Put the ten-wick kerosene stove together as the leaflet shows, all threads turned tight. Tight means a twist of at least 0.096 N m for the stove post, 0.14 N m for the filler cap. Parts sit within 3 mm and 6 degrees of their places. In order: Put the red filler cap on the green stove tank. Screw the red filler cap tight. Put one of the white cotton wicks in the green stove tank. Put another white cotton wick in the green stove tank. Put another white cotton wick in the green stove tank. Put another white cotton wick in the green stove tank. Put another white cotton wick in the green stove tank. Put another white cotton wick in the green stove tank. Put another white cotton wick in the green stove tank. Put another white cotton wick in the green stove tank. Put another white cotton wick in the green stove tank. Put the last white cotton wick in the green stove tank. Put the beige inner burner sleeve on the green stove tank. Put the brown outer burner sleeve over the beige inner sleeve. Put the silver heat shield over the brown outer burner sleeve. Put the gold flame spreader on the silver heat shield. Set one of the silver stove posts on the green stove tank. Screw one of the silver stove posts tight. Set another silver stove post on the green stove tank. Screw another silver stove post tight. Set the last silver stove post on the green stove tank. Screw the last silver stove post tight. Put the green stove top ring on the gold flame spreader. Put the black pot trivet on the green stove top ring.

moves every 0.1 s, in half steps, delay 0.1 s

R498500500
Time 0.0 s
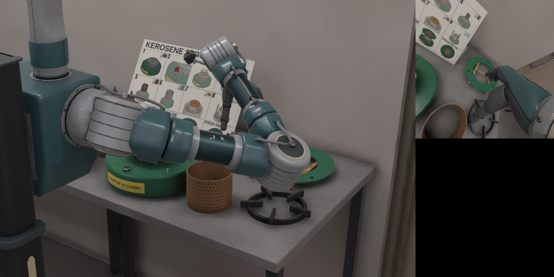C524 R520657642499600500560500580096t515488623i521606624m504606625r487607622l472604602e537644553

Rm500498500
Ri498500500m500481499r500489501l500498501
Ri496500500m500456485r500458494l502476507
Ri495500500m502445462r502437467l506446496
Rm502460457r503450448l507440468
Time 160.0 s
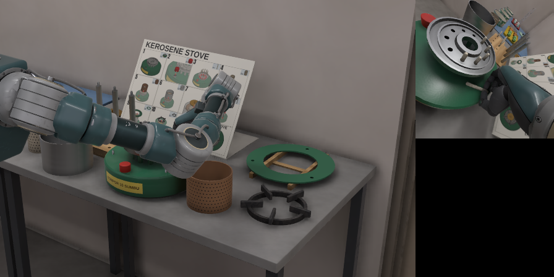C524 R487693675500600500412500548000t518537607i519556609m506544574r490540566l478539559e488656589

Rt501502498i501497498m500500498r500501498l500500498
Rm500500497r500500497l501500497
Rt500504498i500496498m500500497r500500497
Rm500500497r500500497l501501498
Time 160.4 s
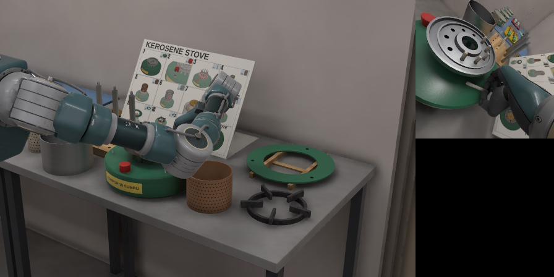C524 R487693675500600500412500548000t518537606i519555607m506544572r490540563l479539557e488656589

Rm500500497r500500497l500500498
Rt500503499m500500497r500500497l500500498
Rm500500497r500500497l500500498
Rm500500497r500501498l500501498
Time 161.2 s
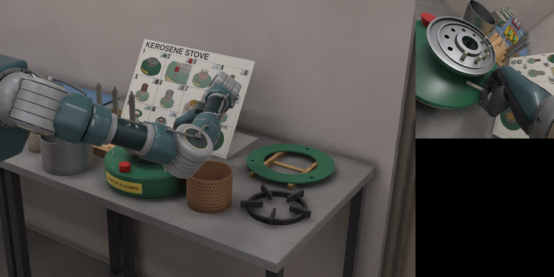C524 R487693675500600500412500548000t518537606i519555607m506545565r490541558l478541553e488656589

Rm500500499r500501499l500500499
hold
hold
hold
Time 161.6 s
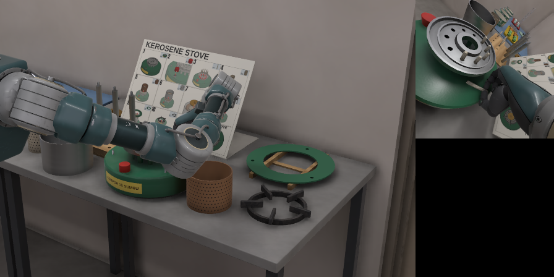C524 R487693675500600500412500548000t518537606i519555607m507545564r490542558l478541552e488656589

R500496498500506500500
R500494496500512500500
R502494494500522500500
R506498492500530500500
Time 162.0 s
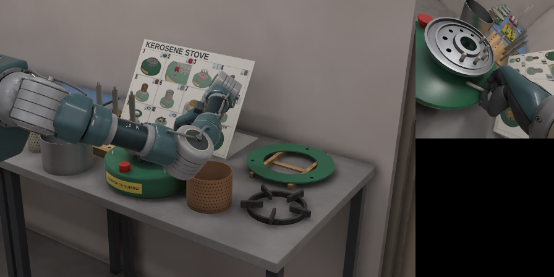C524 R488693674500600500417500556000t518537606i519555608m507545564r490542557l478541552e488656586

R508500488500534500500
R506500488500536500500
R506500488502536498500
R506500488502536498500
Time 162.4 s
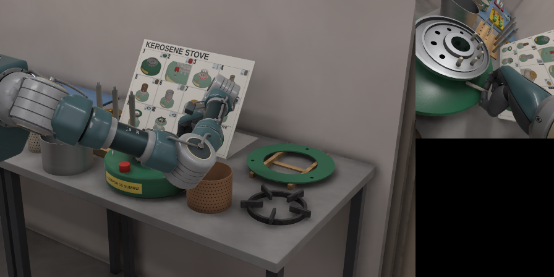C524 R490692672500600500434500576000t518537606i519555608m507545564r490542557l478541552e490658578

R508500488500534500500
R508500490500534500500
R508502490500536500500
R506500488500536500500
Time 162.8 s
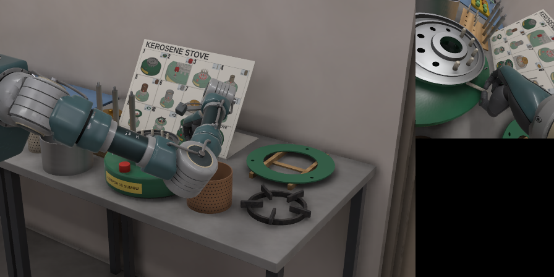C524 R493692670500600500457500590000t518537606i519555608m507545564r490542557l478541552e490659570

R506500488500536500500
R506500488500534500500
R508502488500534500500
R508500490502536498500
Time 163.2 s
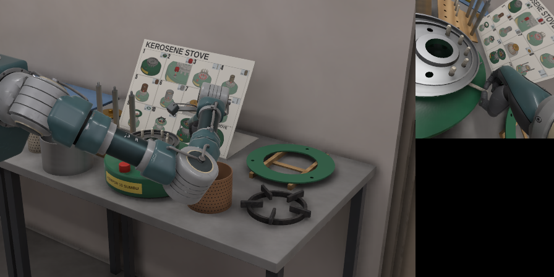C524 R494692668500600500478500598000t518537606i519555608m507545564r490542557l478541552e490659565

R508500488500536498500
R506500490500532500500e503494480
R504506492500526500500
R502508494500518500500
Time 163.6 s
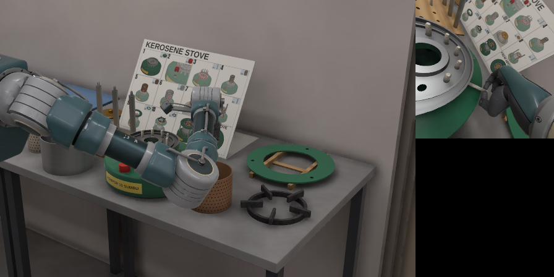C524 R497693665500600500505500600000t518537606i519555608m507545564r490542557l478541552e491658560

hold
hold
R498500500
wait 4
R498502498
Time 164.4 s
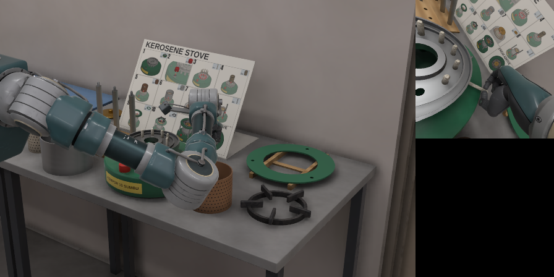C524 R497693665500600500509500600000t518537606i519555608m507545564r490542557l478541552e490659559

hold
hold
R498500500
hold
Rt500502499i501497499
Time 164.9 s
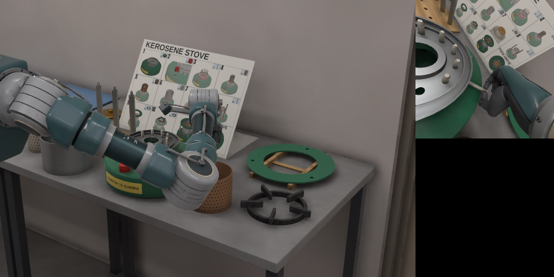C524 R497693665500600500509500600000t518537606i519555608m507545564r490542557l478541552e490659559

Rt500501500i500499500
Rt500499500i500501500
Rt500498500
Rt500498500i500502500
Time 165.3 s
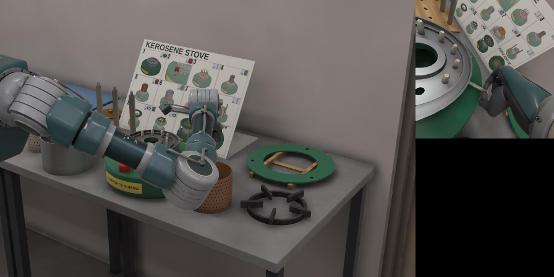C524 R497693665500600500509500600000t518536606i519556608m507545564r490542557l478541552e490659559

Rt500497500i500503500
Rt500494501i499507500m500499502r500500502l500500502
Ri499507500m500499505
Rt500497500m500500506r500497504l501498505
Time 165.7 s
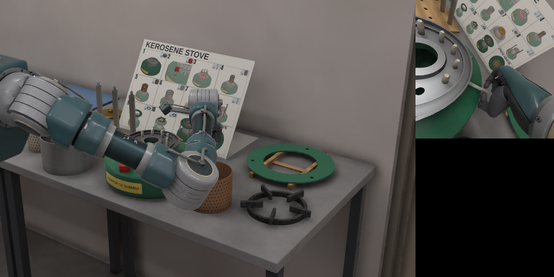C524 R497693665500600500509500600008t518530607i518562608m507544566r490542559l478541553e490659559

Rm500500506r500497504
Rm500500505l500500503
Rr500500502l500500502
Rr500500502
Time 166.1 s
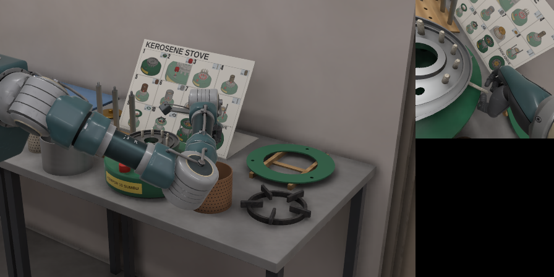C524 R497693665500600500509500600010t518530606i518564608m507544573r490539563l478539558e490659559

hold
R498500500m500500501r500501501l501500501
R500494500500500506500r500501501
R502488500499500514500r500501501
R506488498501500524500
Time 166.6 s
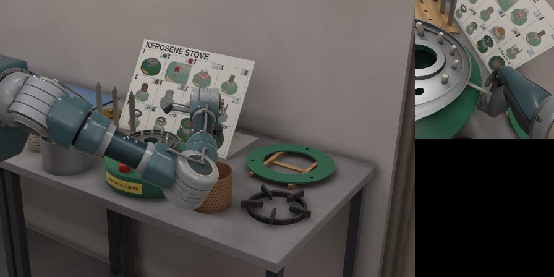C524 R497692665495600500509501600010t518530606i518564608m507544574r490540565l479539559e491658560

R510494498503498532500
R512496498503498536500r500500501
R510496500503498536500
R510496500501498536500
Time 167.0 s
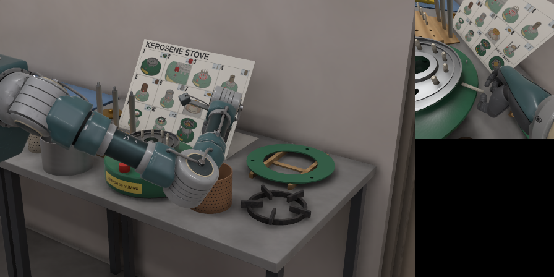C524 R499691665470595501507501600010t518530606i518564608m507544574r490540566l479539559e490659562

R510496498501498536500
R510496498503498536500
R510498498503496536500
R508498500503496538500
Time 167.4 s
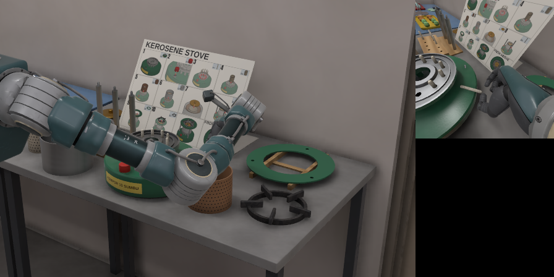C524 R501690664445583502505501600010t518530606i518564608m507544574r490540566l479539559e490660568

R508498500503498536500
R510500498501498536500
R510498498501498534500
R506500500501498528500
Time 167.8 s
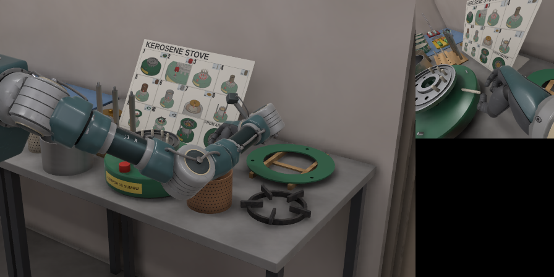C524 R502689664426568501503501600010t518530606i518564608m507544574r490540566l479539559e489661574

R502500500501500520500
R500500500500500512500
hold
hold
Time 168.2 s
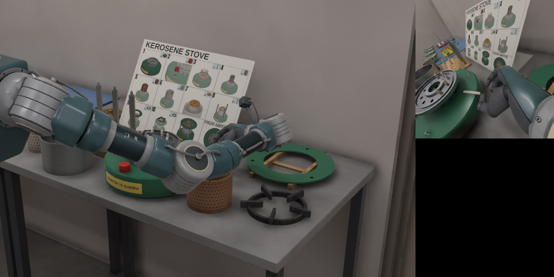C524 R502688665418557501502501600010t518530606i518564608m507544574r490540566l479539559e488661580

hold
Rt500499501i500501502
Rt500493509i498509510
Rt501478517i497525516
Rt500469516i498533513
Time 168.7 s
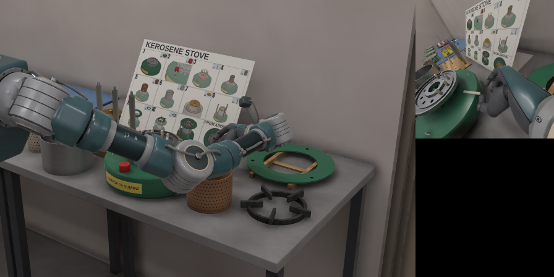C524 R502688665418557501502501600024t518521616i515576620m507544574r490540566l479539559e488661579

Rt498468507i500526505
Ri501515498
Rt498490498
Ri500503499
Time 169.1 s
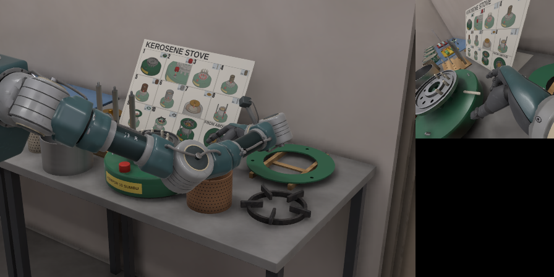C524 R502688665418557501502501600070t516489624i515604624m507544574r490540566l479539559e488661579

hold
Rt500509501i500487502
Rt500515501i500482502
Rt500515501i500485501
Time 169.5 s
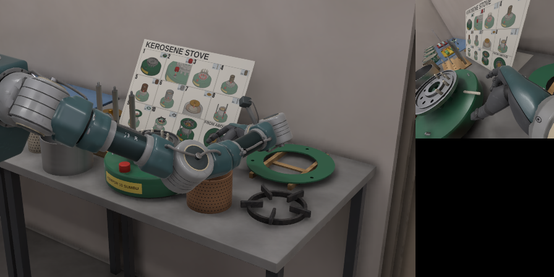C524 R502688665418557501502501600057t516497624i515593625m507544574r490540566l479539559e488661579

Rt500512500i500488500
Rt500513500i500488500
Rt500513500i500488500
Rt500512500i500488500
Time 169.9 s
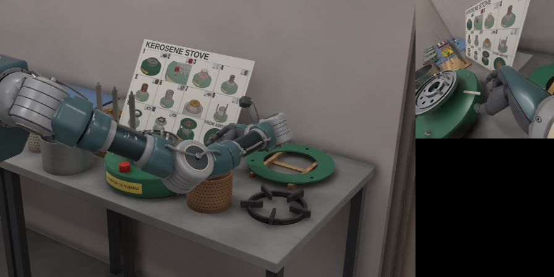C524 R502688665418557501502501600033t516513624i515578626m507544574r490540566l479539559e488661579

Rt500510500i500488500
Rt500509500i500495500
Rt500509500i500494500
Rt500501499i500495499m500500499r500500499
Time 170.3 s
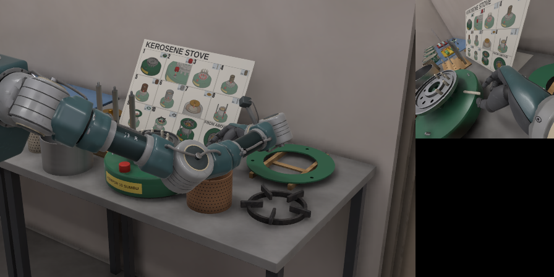C524 R502688665418557501502501600016t516525625i515568626m507544574r490540566l479539559e488661579

Rt500504499i501490498m500500497r500500497l500500498
Rt500503500i500499500m499500500r500501500l500500501
Rt500503500i500499500r500501500l500500501
Rt499499501i499503501m500500502r500500502
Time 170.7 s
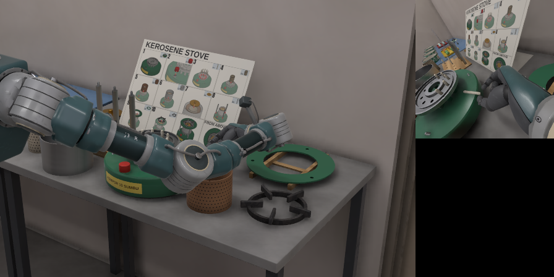C524 R502688665418557501502501600010t516528624i516563625m506544574r490540566l479539560e488661579

Rt499501500r500500501
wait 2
R492504500
R484508499502498498500
R480510499
